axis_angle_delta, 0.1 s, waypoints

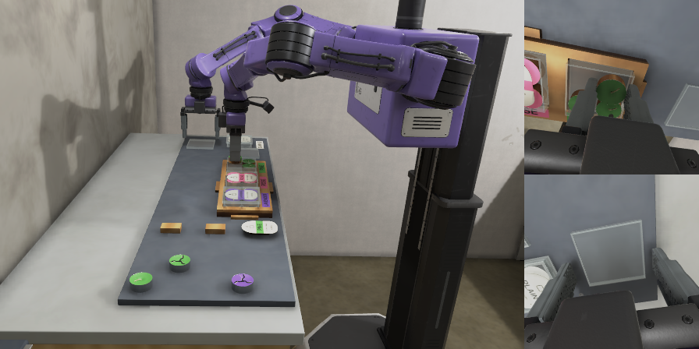R 550 -335 50, 0 0 -100, 100 -6 0, 94. L 448 -98 62, 0 0 -100, -3 -100 0, 35. Base. Camera 493 1081 454, -10 -93 -36, -100 9 4

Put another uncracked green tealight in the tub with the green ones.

right position: 0.0 0.0 0.0; rotation: -0.05 -0.08 1.00 0.8
left position: 0.0 -0.4 -0.4; rotation: 0.21 0.34 -0.92 0.3; gripper: 3.2
base: 0.0 0.0 0.0
